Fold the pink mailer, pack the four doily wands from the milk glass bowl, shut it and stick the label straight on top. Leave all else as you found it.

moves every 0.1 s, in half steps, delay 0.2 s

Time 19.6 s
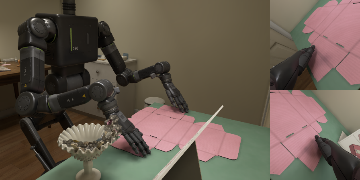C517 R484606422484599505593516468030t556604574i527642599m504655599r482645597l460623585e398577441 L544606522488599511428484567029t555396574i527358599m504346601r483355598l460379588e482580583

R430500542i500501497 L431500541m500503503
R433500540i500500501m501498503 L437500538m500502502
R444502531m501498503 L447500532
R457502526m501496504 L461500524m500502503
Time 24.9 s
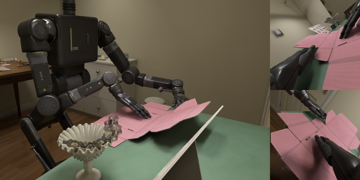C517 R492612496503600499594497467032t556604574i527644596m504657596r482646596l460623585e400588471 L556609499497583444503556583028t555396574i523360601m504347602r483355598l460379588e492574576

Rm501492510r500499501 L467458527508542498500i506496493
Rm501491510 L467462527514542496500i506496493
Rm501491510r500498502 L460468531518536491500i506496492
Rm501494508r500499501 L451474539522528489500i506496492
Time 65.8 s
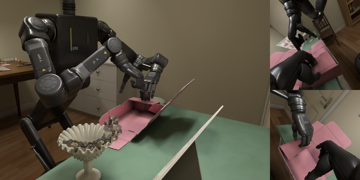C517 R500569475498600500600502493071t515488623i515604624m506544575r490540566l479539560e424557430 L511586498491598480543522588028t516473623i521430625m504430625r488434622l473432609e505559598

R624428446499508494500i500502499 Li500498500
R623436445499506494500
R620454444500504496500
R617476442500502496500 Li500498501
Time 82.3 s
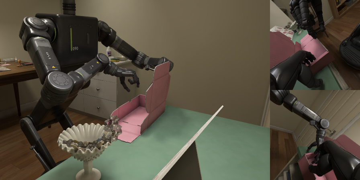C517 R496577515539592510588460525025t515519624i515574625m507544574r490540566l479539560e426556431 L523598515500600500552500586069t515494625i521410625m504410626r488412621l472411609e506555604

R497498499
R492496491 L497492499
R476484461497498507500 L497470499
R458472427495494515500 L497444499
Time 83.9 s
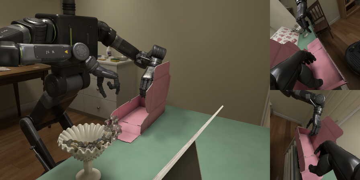C517 R472570464515599506592484537025t515519624i515574625m507544574r490540566l479539560e381522403 L512581502500600501543499590067t515494625i521413625m504412626r488412621l472411609e510553596

R476498437
hold
R499500498 L501500502
hold
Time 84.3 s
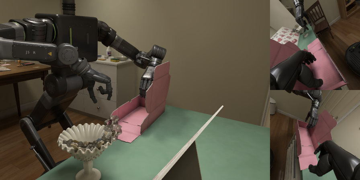C517 R465570445510599505591489540025t515519624i515574625m507544574r490540566l479539560e367516405 L512581502500600500543500590067t515494625i521413625m504412626r488412621l472411609e510553596

hold
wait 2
R500498504 L499498503
hold
hold
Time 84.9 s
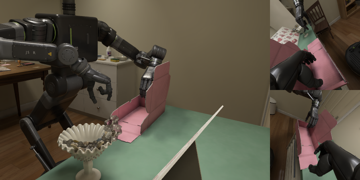C517 R465570445509599504591490540025t515519624i515574625m507544574r490540566l479539560e367516405 L512581502500600500543500590067t515494625i521413625m504412626r488412621l472411609e510553596

hold
L499498503
R503498501499498498500
R511496498495496499500
R521494497492494498500
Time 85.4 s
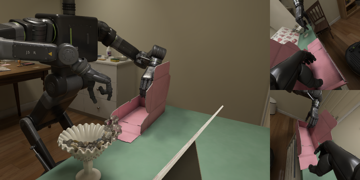C517 R465570445509599504591490540025t515519624i515574625m507544574r490540566l479539560e367516405 L512581503500600500543500590067t515494625i521413625m504412626r488412621l472411609e510553596

R532488495486492497500
R544484495484490496500e544522495
R553480491480488494500e552534497
R561478493480486494500e557544498
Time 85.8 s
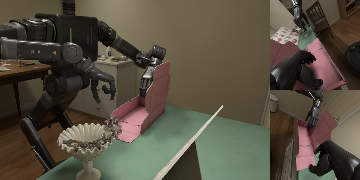C517 R468569444511599500589490544025t515519624i515574625m507544574r490540566l479539560e371516404 L512581503500600500543500590067t515494625i521413625m504412626r488412621l472411609e510553596

R567472490480486491500e563548504
R569468491482490490500e566556509
R570466488484492489500e568564515
R569466487485496490500e570572523
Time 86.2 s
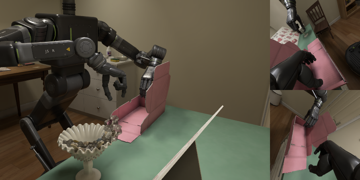C517 R482564442516598487584493554025t515519624i515574625m507544574r490540566l479539560e381523404 L512581503500600500543500590067t515494625i521413625m504412626r488412621l472411609e510553596

R561470482490500492500e568578531
R549478477497504495500e561582540
R537490473502506499500e554584547
R527500467505508501500e549584554
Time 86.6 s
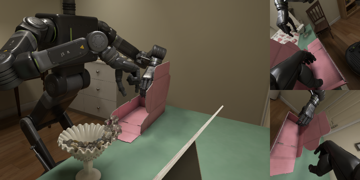C517 R495559438522595480583492556025t515519624i515574625m507544574r490540566l479539560e395536408 L513581503500600500543500590067t515494625i521413625m504412626r488412621l472411609e510553596

R514514466510510505500e542580559
R501528467515512510500e532576560
R491538470518512510500e525568562
R485546474519510512500e519562559
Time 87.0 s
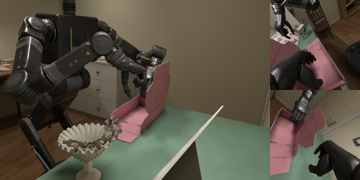C517 R499560432519597485586491551025t515519624i515574625m507544574r490540566l479539560e404552417 L512581503500600500543500590067t515494625i521413625m504412626r488412621l472411609e510553596

R479548480519508512500e514554555
R477546486516508511500e512542547
R479540492513506511500e508534540
R484530496510504508500e506522529
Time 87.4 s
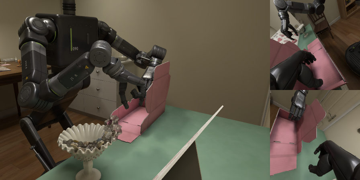C517 R496569428511599497589491544025t515519624i515574625m507544574r490540566l479539560e408564429 L512581503500600500543500590067t515494625i521413625m504412626r488412621l472411609e510553596

R489518497506502506500e504514519
R495508499
hold
R498498501500500500500
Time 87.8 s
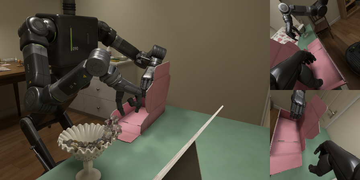C517 R493575427506600503591493541025t515519624i515574625m507544574r490540566l479539560e409569435 L512581503500600500543500590067t515494625i521413625m504412626r488412621l472411609e510553596

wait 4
R498496501
hold
hold
hold
R506532506494506513500 L501508497500492500500
R515568510490512527500 L501516495500488500500
R522592513487516536500 L500516496500490500500
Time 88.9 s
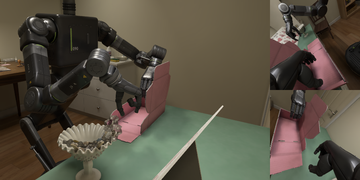C517 R493575427506600503591493541025t515519624i515574625m507544574r490540566l479539560e409570435 L513581503500600500543500591067t515494625i521413625m504412626r488412621l472411609e510553596

R522588513486516534500
R515578510488512526500
R507566508493508516500
R501554502497504507500
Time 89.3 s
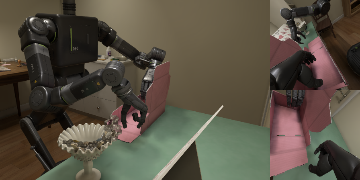C517 R496591428484599495593517531025t515519624i515574625m507544574r490540566l479539560e413570437 L513583502500600500537500593067t515494625i521413625m504412626r488412621l472411609e509554596

R497546502
R490532506
R483516510
R475504513
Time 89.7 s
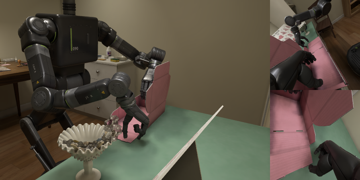C517 R496602429478597494593523529025t515519624i515574625m507544574r490540566l479539560e414571439 L513583502500600500537500593067t515494625i521413625m504412626r488412621l472411609e509554596

R471504513 L498506501
R469504514 L499534498
R472500512 L497566499
R484478508 L498584501
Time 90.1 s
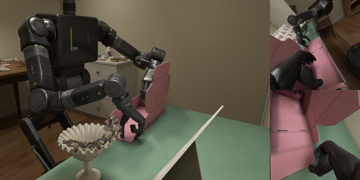C517 R493602431480598493593521529025t515519624i514574625m507544574r490540566l479539560e410573440 L513584502500600500537500593067t515494625i521413625m504412626r488412621l472411609e509554596

R499454498500498500500i501500501 L498582501
R516446492503498489500 L500566500
R529462490508498479500 L498550501
R536480490514496468500i500500499 L498528501
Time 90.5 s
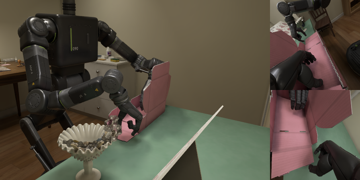C517 R491597432480598493593521529025t515519624i515575626m507544574r490540566l479539560e408573440 L513599502500600500537500593067t515494625i521413625m504412626r488412621l472411609e506559597

R539488488514496461500 L498514501
R541494487515496458500 Lm499500500
R544496488514496457500
R546498487513496460500e501516525 Lt501498500
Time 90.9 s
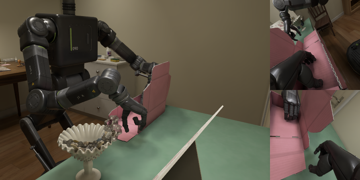C517 R498594430498600500595502532025t515519624i515574625m507544575r490540566l479539560e409573440 L513603501500600499537501593067t515495624i521413625m505413625r488412621l472411609e504561597

R541498487511498461500
R530496491510498473500 Lm499499501
hold
R503498501501500497500
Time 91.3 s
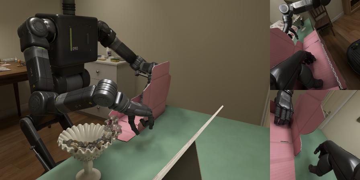C517 R508593428527596510590472533025t515519624i515575625m507544575r490540566l479539560e409576444 L513603501500600499538501593067t515495624i521413625m504413625r488412621l472411609e504561597

Lt501497500
R500500500 Lm499498501
R504500502501500497500t500505500i500497500 L499512503503498501500
R507502508501500495500
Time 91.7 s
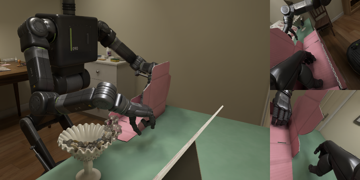C517 R509593428529595511589469533025t515519624i515575625m507544575r490540566l479539560e409576445 L513603501500600499538501593067t515495624i521413625m504413625r488412621l472411609e504561597

R508502514504500491500i500497500 Lt502496500
R511502514504500491500t500504500i500497500
R511502514504500491500t500504500i500497500
R513504513504500491500i500497500 Lt502496501i499500500m499498501
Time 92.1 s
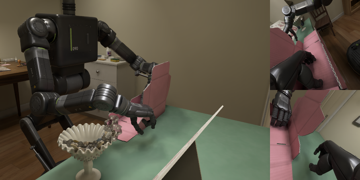C517 R510593430533594512588465532019t515524624i515572625m507544575r490540566l479539560e409577446 L513603501500600499537501593067t514495624i521413625m504413625r488412621l472411609e504561597

R511504514504500488500t500504500i500497500
R511504514504502488500t500504500i500497500
R511504514503502489500t500504500i500497500 Li500501500
R511502514504500491500t499504500i499497500e496504509
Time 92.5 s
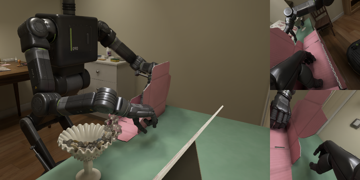C517 R513594432540591514585458532013t515528624i516568625m507544575r490540566l479539560e409579449 L513603501500600500537500593066t515494624i520412625m504413625r488412621l472411609e504561597

R511502514504500491500t499504500i499497500e492502502 Lm499497501
R510504513505500490500t500504500i500497500e490502499
R511504514504500488500t500504500i500496500e491504501 Lt503496500
R511504514504500488500t500504500i500496500e492504502 Li501501500
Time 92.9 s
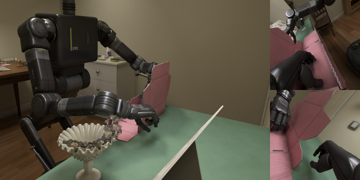C517 R515594435545588516582452530006t515533624i515565625m507544575r490540566l479539560e408580451 L513603501500600500537500593066t515494625i520413625m504413625r488412621l472411609e504561597

R512504516503500489500t500504500i500496500e492504502
R511504514504502491500t500504500i500496500e494502501 Lm499497502
R512504512504502491500t500504500i500496500e496504505
R510504513505500490500t500504500i501496500
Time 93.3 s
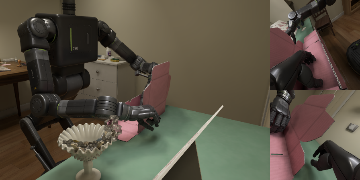C517 R517595438552584518578445529000t515538624i516560625m507544575r490540566l479539560e406581451 L513603501500600500537500593066t515494624i521413625m504413625r488412621l472411609e504561597

R509504511504500491500t500504500i501496500 Li500499500
Ri501496500 Lm498497501
Ri500496500 L499514503
Ri500495500 Lt502497500m498496501
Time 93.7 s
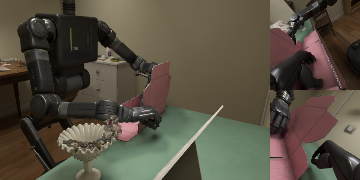C517 R519596441557580520575440527000t515542625i516556626m507544575r490540566l479539560e406581453 L513603501500600499537501593065t515493624i521413625m504413625r488412621l472411609e504561597

Rt501508497i501492497m500500499r500500499l500500499
Rt501512496i502489496m500500497r500500497l500500497
Rt501506498i501496498
R502500499m500500497r500500497l500500497
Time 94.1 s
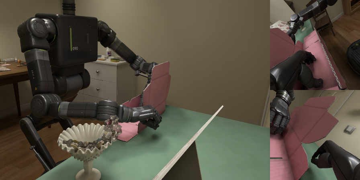C517 R519596441557580520575440527000t515542625i516553626m507544574r490540566l479539559e406582453 L513603502500600499537501593065t515493624i521413625m504413625r488412621l472411609e504561597

R503502498m500500497r500500497l500500498 Lm499496501
Rt500504499m500500497l500501498
R502500499t500504498i501496499m500500497r499501498
Lt502498501
hold
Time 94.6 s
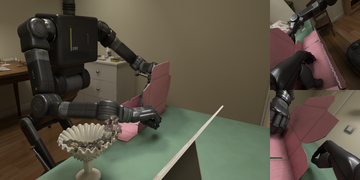C517 R520596441557580520575440527000t515543624i517554626m507544569r491540561l479540555e406582453 L513603502500600499537501593065t515493624i521413625m504413625r488412621l472411609e504561597

R496502500r500501500 Lt501498501
R477506500t500504499
R453508500
R438506505498498501500 Lt501499500m499496502
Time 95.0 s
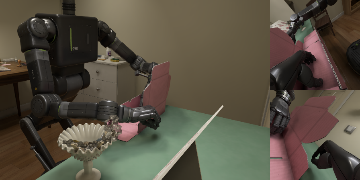C517 R519596441557580520575440527000t515543624i517554626m507544568r490541560l478540555e406582453 L513603501500600500537500593065t515493625i521413625m504413625r488412621l472411609e504561597

R435504511499496503500
R439500518499494505500
R443496525498490508500
R448494534496486512500
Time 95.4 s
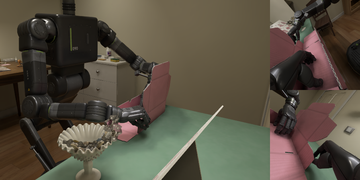C517 R508597442556580520575441528000t515543624i517554626m507544568r490541561l478540555e396584454 L513603501500600499537500593065t515493625i521413625m504413625r488412621l472411609e504561597

R455494541495482515500
R467494550493482516500 Lt501499499
R480494559493486516500t502515494i502485494m500500501 Lm499495501
R493496565493498516500t503526488i504474487m500500499r500500499l500500499
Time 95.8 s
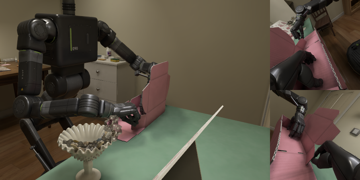C517 R498596449547585522577447537000t515543624i517554626m507544568r490541561l478540555e388584453 L513603501500600499537501593065t515493625i521413625m504413626r488412621l472411609e504561597

R505498567494510513500t504531483i506469482m500500498r500501498l500500498e504514537
R520498565496522509500t505530484i506470483m500500497r500501497l500501498
R533498559496532509500m500500497l501501498 Lt501499501
R543498549498542508500t507529485i506470483r500501498l500501498e529518567 Lm500495501
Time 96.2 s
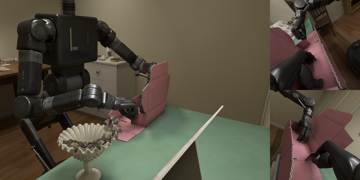C517 R496596461539590518581457538000t512545623i517552625m507544566r490542559l478541553e387585454 L513603501500600499537501593066t515493624i521413625m504413625r488412621l472411609e504561597

R548500541500550507500t506522490i505478489m500500497r500501498l500501498e531514568
R547500528499552505500t504513494i503486494r500501498l500501498e532510560
R540500516499542503500t504504497i502495498m500501497r500501498l500501498e528504542
R511498498499510498500t502500499i501499500m500501499l500500499e500494465
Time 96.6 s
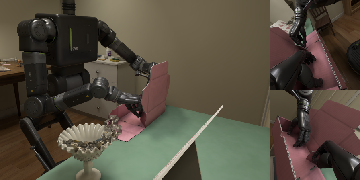C517 R504596470538592507591461514000t512545623i517552625m507544563r490543556l478542551e392588467 L513603502500600499537501593065t515493624i521413625m504413625r488412621l472411609e504561597

R481498484498476497500m500500502r500499501l501499502e470478396 Lt500501500
R457492467500454496500i500499500m500499504r500499503l501498503
R452482459501450495500t501502499m500499505r500499504l501498504 Lt500502500
R454470451505454492500r500499503
